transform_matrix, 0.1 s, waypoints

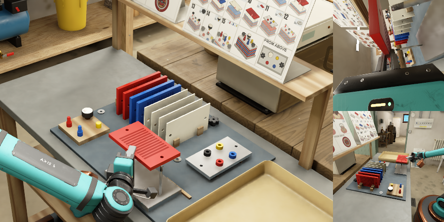R 501 -186 163, 81 58 0, 0 -1 -100, 12. Base. Camera -331 -1086 1146, 60 56 -56, 71 -71 5
matrix: 0.582 0.003 0.813 0.501 -0.813 -0.010 0.582 -0.186 0.010 -1.000 -0.003 0.163; gripper: 0.012
base: 0.000 0.000 0.000

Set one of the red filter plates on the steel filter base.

matrix: 0.588 0.007 0.809 0.500 -0.809 -0.002 0.588 -0.190 0.006 -1.000 0.004 0.155; gripper: 0.000
base: 0.000 0.000 -0.001
